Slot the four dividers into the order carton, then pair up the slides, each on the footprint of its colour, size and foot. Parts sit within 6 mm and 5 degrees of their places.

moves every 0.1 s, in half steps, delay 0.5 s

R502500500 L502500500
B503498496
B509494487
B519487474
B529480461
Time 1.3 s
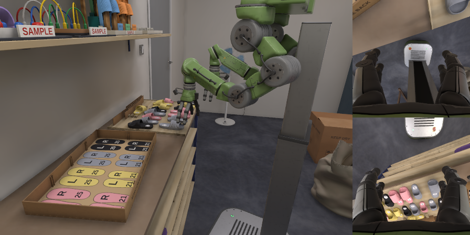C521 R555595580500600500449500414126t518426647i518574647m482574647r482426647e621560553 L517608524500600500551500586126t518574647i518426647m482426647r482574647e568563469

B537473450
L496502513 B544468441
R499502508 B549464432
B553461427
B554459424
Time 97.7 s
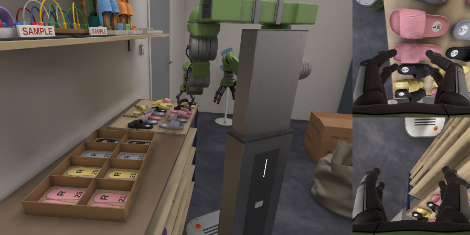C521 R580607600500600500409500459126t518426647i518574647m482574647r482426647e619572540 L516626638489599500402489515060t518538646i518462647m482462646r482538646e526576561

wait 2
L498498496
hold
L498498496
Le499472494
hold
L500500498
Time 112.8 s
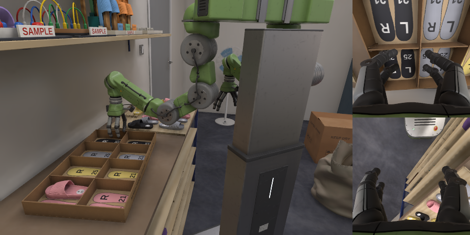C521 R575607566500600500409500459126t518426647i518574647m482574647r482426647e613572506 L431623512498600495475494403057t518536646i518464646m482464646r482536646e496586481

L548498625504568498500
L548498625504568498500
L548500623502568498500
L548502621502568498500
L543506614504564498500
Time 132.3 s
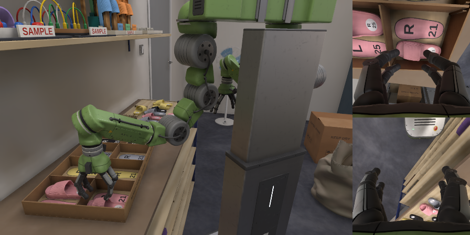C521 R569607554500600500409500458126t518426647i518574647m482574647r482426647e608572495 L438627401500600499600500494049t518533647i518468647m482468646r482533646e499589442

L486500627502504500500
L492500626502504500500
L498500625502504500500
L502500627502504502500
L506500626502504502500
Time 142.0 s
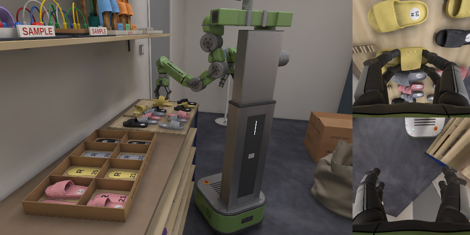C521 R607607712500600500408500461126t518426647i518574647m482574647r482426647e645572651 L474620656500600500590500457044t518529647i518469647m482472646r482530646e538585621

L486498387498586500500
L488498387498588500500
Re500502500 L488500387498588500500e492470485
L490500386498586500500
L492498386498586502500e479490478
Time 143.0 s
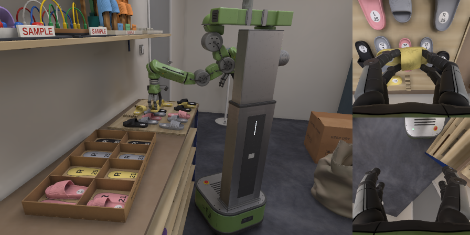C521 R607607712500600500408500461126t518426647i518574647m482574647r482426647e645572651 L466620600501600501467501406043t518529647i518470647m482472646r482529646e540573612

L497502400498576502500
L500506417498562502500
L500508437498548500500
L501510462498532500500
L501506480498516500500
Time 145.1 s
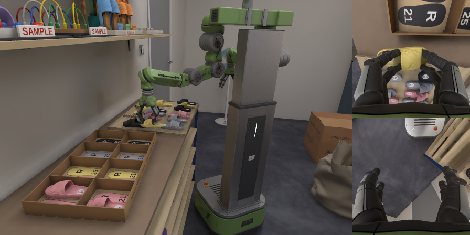C521 R605607702500600499408500461126t518426647i518574647m482574647r482426647e642572637 L461623540500600499400500509043t518529647i518470647m482473646r482529646e523568581

B443541500
B443541500
B444541500
B447538500
B451535500
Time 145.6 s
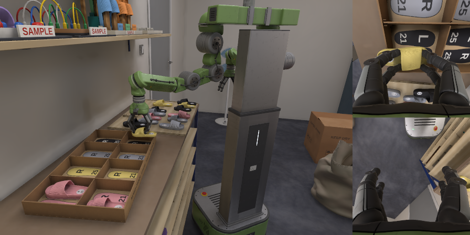C521 R598607670500600500408500461126t518426647i518574647m482574647r482426647e635572605 L454623508500600499400500509043t518529647i518470647m482473646r482529646e515568548

B457531500
B463527500
B470522500
B477517500
B485511500
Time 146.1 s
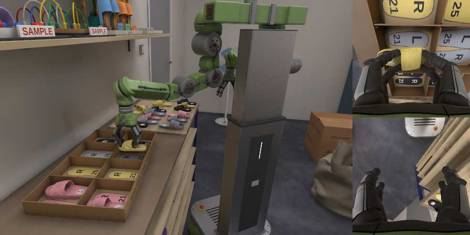C521 R591607637500600500408500461126t518426647i518574647m482574647r482426647e628572577 L446623476500600500400500509043t518529647i518470647m482473646r482529646e509568520

hold
hold
hold
hold
hold
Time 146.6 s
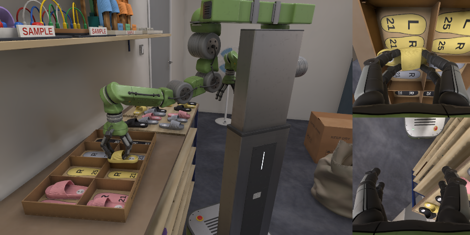C521 R585607614500600500408500461126t518426647i518574647m482574647r482426647e623572553 L441623452500600500400500509043t518529647i518470647m482473646r482529646e504568497

hold
hold
hold
hold
hold
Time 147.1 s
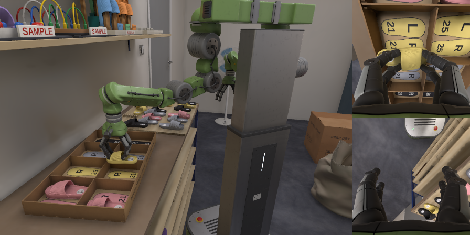C521 R586607614500600500408500461126t518426647i518574647m482574647r482426647e623572553 L441623453500600499400500509043t518529647i518470647m482473646r482529646e504568496

L504498499
L505500495
L509508493
L509516493
L507524495
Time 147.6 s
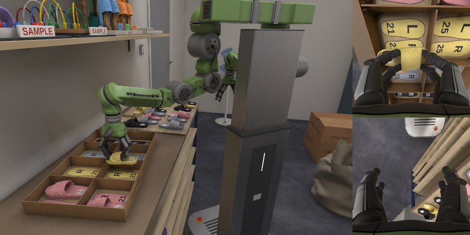C521 R585607613500600500408500461126t518426647i518574647m482574647r482426647e623572553 L441623452500600500400500509043t518529647i518470647m482473646r482529646e504568496

L504532498
L502538500
L502540502
L502536502
L502530500
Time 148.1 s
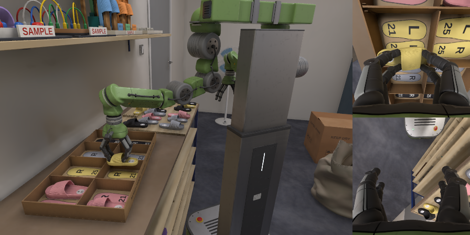C521 R585607613500600500408500461126t518426647i518574647m482574647r482426647e623572553 L442626451500600500400500509043t518529647i518470647m482473646r482529646e504569496

L502522500
L502514500
L502506502
hold
hold
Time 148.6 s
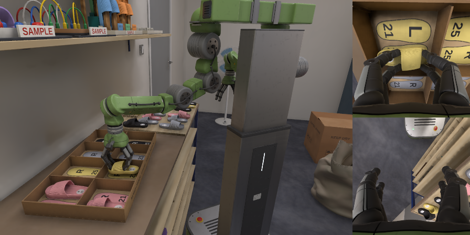C521 R585607613500600500408500461126t518426647i518574647m482574647r482426647e623572553 L443636450500600500400500509043t518529647i518470647m482473646r482529646e505574496

L502498500
Li500504499m500501500r500497499
Lt500499500i500501500m500501500r500499500
Lt500501500i500499500m500499500r500501500
Lt500502500i500498500r500502500
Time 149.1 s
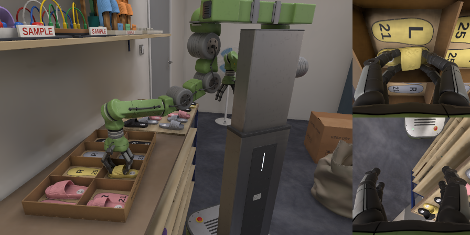C521 R585607613500600500408500461126t518426647i518574647m482574647r482426647e623572553 L442639450500600500400500509043t518529647i518470647m482473646r482529646e505574496

Lt500503500i500498500m500497500r500502500
Lt500503500i500497500m500497500r500503500
Li500498500m500497500r500502500
Li500499500m500497500
Lt500501500
L502488500
L502476500
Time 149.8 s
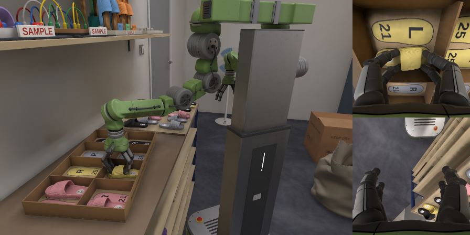C521 R585607613500600500408500461126t518426647i518574647m482574647r482426647e623572553 L443639450500600500400500509049t518532647i518467647m482470646r482532646e505574496

L502460502
L502448502502500500500
L501442508r500501500
L498446518
L494460547
L488476578500502500500
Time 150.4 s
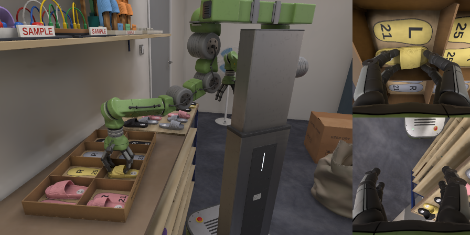C521 R585607613500600500408500461126t518426647i518574647m482574647r482426647e623572553 L443636450500600500400500509050t518533647i518467647m482468646r482532646e505573496

L486490609
L486496627500502500500
L491500634
L495500638502504500500
L501500637
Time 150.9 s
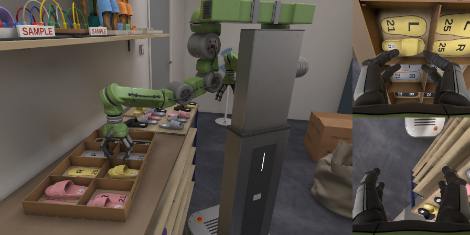C521 R585607613500600500408500461126t518426647i518574647m482574647r482426647e623572553 L441623457500600500400500509050t518533647i518467647m482468646r482533646e506569500

L507500636502504500500
L513500637
L519500637502502500500
L527500634502502500500
L535500633502504500500
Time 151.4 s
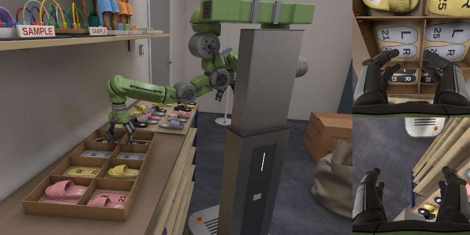C521 R585607614500600500408500461126t518426647i518574647m482574647r482426647e623572553 L439623491500600499401500512050t518533647i518467647m482468646r482533646e513572511

L543500630
L549502629502504500500
L556500626
L562500623504502499500
L570500620504502499500
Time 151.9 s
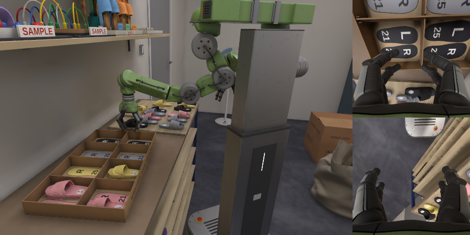C521 R585607614500600500408500461126t518426647i518574647m482574647r482426647e623572553 L443623526500600499401500514050t518533647i518467647m482468646r482533646e519574518

L573500616502504498500
L579500611502504498500
L584500608
L590502603502502500500
L593504599502504500500
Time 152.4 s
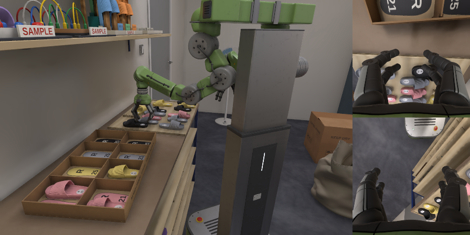C521 R585607614500600500408500461126t518426647i518574647m482574647r482426647e623572553 L457623559499600499401500517050t518533647i518467647m482468646r482533646e522577521

L590508587
L582512576502502498500
L564514556502502498500
L547514540
L527512523
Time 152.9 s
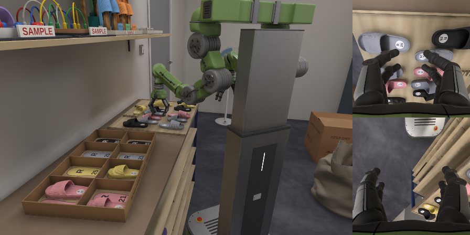C521 R585607614500600500408500461126t518426647i518574647m482574647r482426647e623572553 L479623587499600498402500519050t518533647i518467647m482468646r482533646e523579528

L513508508e502502502
L504502501e502498498
Le500498498
hold
hold
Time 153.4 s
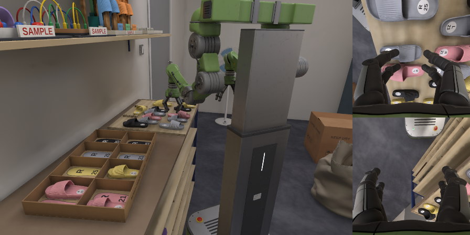C521 R585607614500600500408500461126t518426647i518574647m482574647r482426647e623572553 L496627603499600499402500521050t518533647i518467647m482468646r482533646e524582534

hold
hold
L498498498
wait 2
L502500498
hold
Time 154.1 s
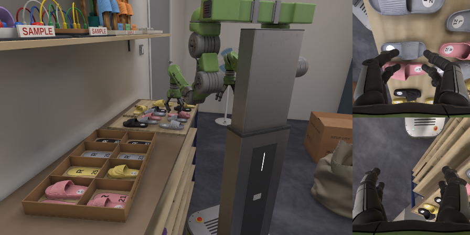C521 R585607614500600500408500461126t518426647i518574647m482574647r482426647e623572553 L497627604500600499402500521050t518533647i518467647m482468646r482533646e524581534

Lt500503500i500498500m500497500r500503500
L501504496
L503512496502502500500t500502500r500502500
L505522493
L505530493
L503534496
L502532498
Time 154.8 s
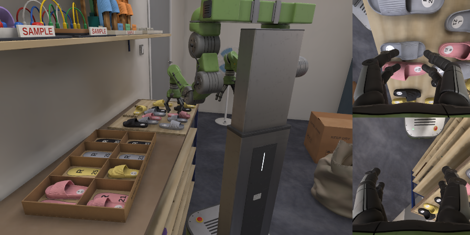C521 R585607614500600500408500461126t518426647i518574647m482574647r482426647e623572553 L497628604500600499402500521053t518535647i518466647m482466646r482535646e524582534

L500524500
L502516498
L502508498
hold
hold
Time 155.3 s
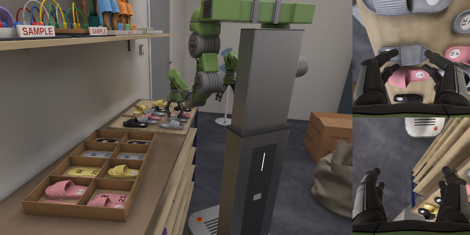C521 R585607614500600500408500461126t518426647i518574647m482574647r482426647e623572553 L498635603500600500402500522055t518535647i518465647m482465646r482535646e525584532

hold
L500500498
hold
hold
hold
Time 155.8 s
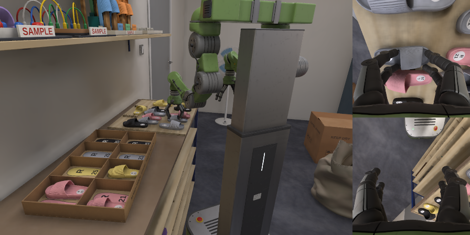C521 R585607614500600500408500461126t518426647i518574647m482574647r482426647e623572553 L498638603500600500402500522055t518535647i518465647m482465646r482535646e525586532

L499502496t500495500i500505500m500504500r500495500
hold
L502502498t500495500i500505500m500504500
Lt500495500i500500499m500504500r500495500
Lt500495500i500499500m500504500
L500500498t501500500m500501500r500501500
L502490498t500497499i500507499m500505499r500496499
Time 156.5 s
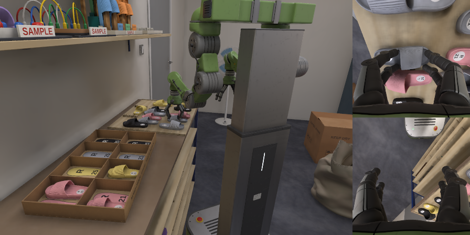C521 R585607614500600500408500461126t518426647i518574647m482574647r482426647e623572553 L497638603500600500402500522051t518534647i518466647m482466646r482533646e525586532

L502478498r500495499
L500458500t500496499
L500446498
L500440498
L495442495
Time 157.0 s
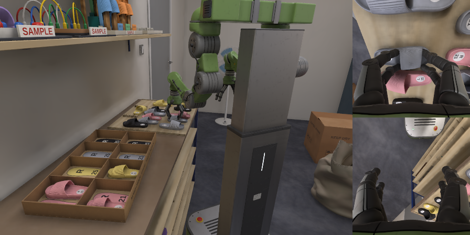C521 R585607614500600500408500461126t518426647i518574647m482574647r482426647e623572553 L497638603500600500402500522047t519530647i518467647m482469646r482531646e525586532

L477454481
L457470463500498500500
L432488442
L416496424500496500500
L410498411
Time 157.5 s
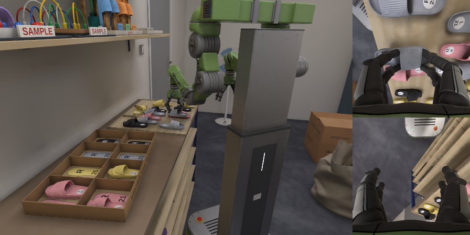C521 R585607614500600500408500461126t518426647i518574647m482574647r482426647e623572553 L497625602500600500402500522044t519529646i518469646m482470646r482529646e524581533

L409498403498496502500
L414500398498496502500
L420500395498494500500
L428498390
L433498386498496502500
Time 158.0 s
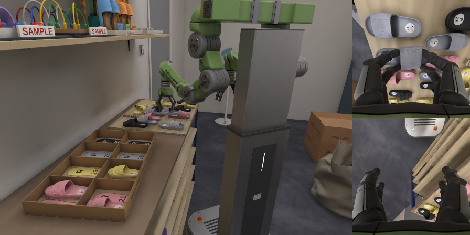C521 R585607614500600500408500461126t518426647i518574647m482574647r482426647e623572553 L479621587501600501402500520044t519529646i518469646m482470646r482529646e523578526

L440500381498496502500
L448500378498496502500
L456500375498496502500
L462498374498496502500
L469500371496496501500
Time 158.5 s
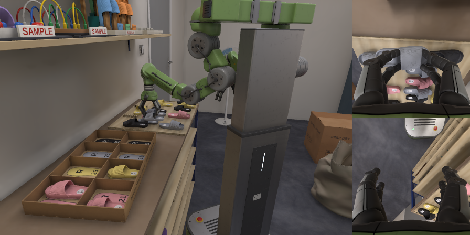C521 R585607614500600500408500461126t518426647i518574647m482574647r482426647e623572553 L459621559501600501401501516043t519529646i518470646m482470646r482529646e522576521

L477500370496496501500
L483498369498496500500
L490498370498494500500
L496502377
L502508393498496502500
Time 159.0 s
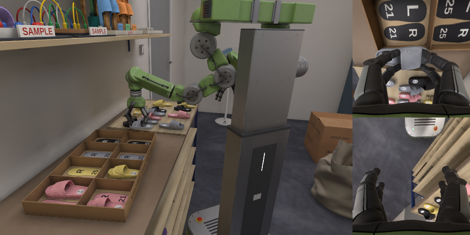C521 R585607614500600500408500461126t518426647i518574647m482574647r482426647e623572553 L448621530500600501401500513043t519529646i518470646m482471646r482529646e522575518

L503510415
L505510441498498500500i501503500
L504508465
L504506483
L501502494
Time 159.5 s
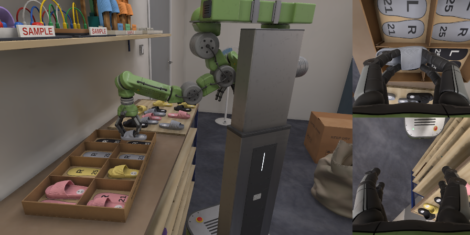C521 R585607613500600500408500461126t518426647i518574647m482574647r482426647e623572553 L445621495500600501400500508043t519528646i518470646m482471646r482529646e518573512

hold
L500498500498500500500
hold
hold
hold
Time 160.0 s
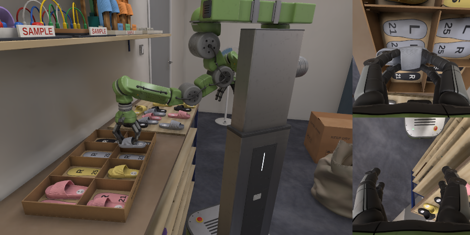C521 R585607613500600500408500461126t518426647i518574647m482574647r482426647e623572553 L445624486500600500400500507043t519528646i518470647m482471646r482529646e517574511

hold
L504498501
hold
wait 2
L502504500
L502512500
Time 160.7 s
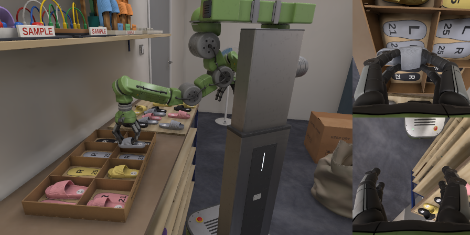C521 R585607613500600500408500461126t518426647i518574647m482574647r482426647e623572553 L445624486500600500400500507042t519528646i518470647m482471646r482529646e517574511

L502522500
L502532500502502500500
L502538500
L504542499
L502540500
L502536500
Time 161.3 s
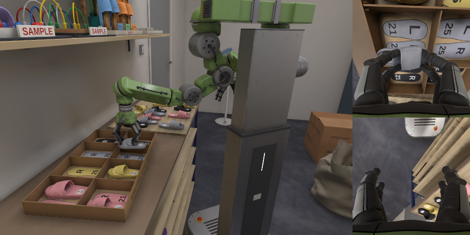C521 R585607613500600500408500461126t518426647i518574647m482574647r482426647e623572553 L445626487500600500400500507042t519528646i518470647m482471646r482528646e517575511

L502526500
L502516500i501504499m501504499r501496499
Li501504499m501504499r501496499
Li501504499m501503500r501497499
L502500500
